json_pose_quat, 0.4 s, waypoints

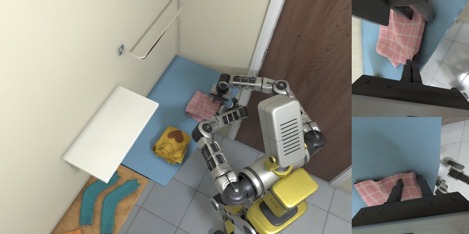R 570 -119 13, 3 4 -100, -84 -54 -4, 39. L 490 -37 27, 55 28 -79, -66 -43 -62, 2. Base. Camera -145 624 1554, 43 -27 -86, -53 -85 0
{"right": {"position": [0.570, -0.119, 0.013], "rotation": [0.022, -0.878, 0.478, -0.003], "gripper": 0.039}, "left": {"position": [0.490, -0.037, 0.027], "rotation": [0.272, -0.825, 0.461, -0.183], "gripper": 0.002}, "base": [0.000, 0.000, 0.000]}

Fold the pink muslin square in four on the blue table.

{"right": {"position": [0.572, -0.118, 0.012], "rotation": [0.019, -0.878, 0.479, 0.000]}, "left": {"rotation": [0.271, -0.825, 0.461, -0.182], "gripper": 0.000}}
